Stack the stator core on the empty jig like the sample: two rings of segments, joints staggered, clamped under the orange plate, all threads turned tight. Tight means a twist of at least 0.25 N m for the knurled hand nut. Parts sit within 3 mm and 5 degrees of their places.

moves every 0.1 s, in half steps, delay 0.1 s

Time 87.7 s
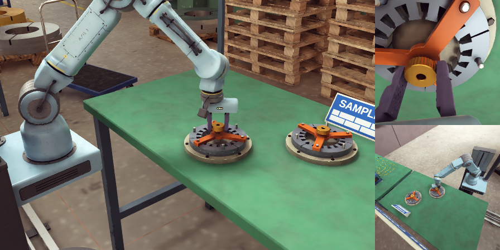C527 R512648524500600501402500521039e449548542

R512500516500612502500e509528562
R514500513500612502500e510532557
R517500510500610502500
R518500508500612502500
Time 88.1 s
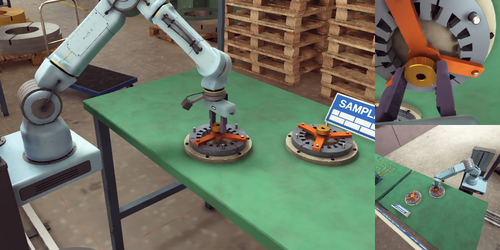C527 R514648527500600500450500587039e450553554

R519500503500612502500
R520500499500612502500e519548545
R519500495500610500500e521550542
R518500491500612500500e521552536
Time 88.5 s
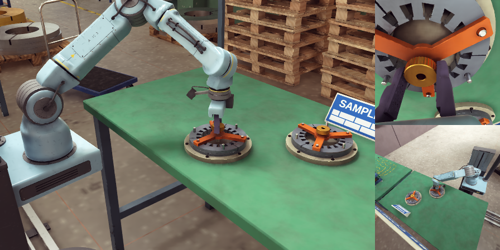C527 R518648528500600500531500595039e454562564

R516498488500612500500e522552530
R513498484500610500500e521552526
R510498483500614500500e520554524
R506498482500612500500e519552520
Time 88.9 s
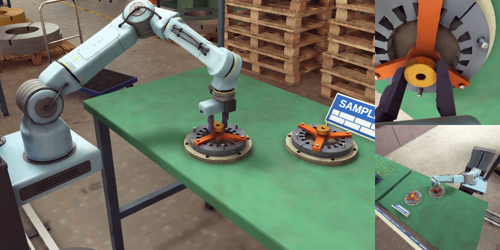C527 R521648525500600500591500541039e458573571

R501498481500612500500e519552518
R500498482500610500500e516552517
R494498483500612500500e516552515
R492498485500614500500e514552515
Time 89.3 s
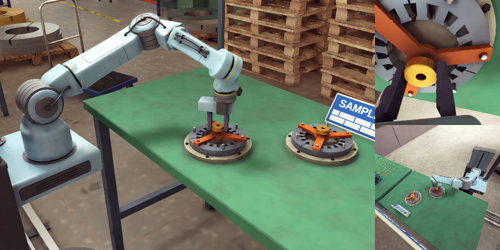C527 R521648521500600500591500459039e462584576

R489498488502610500500e512552514
R485498491502612500500e510554514
R484498494502614500500e508554515
R483498498502614500500e506554515
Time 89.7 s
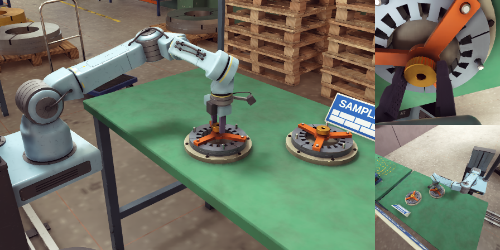C527 R518648518500600500531500405039e464596579

R484498502502612501500e503552514
R483498506502612501500e505558511
R486498512502610500500e501554512
R489498513502606500500e499548511
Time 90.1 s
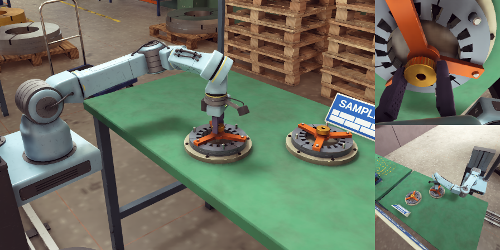C527 R514649519500600500451500413039e465609582

R494498510502568500500e501534504
Re502512500
hold
hold
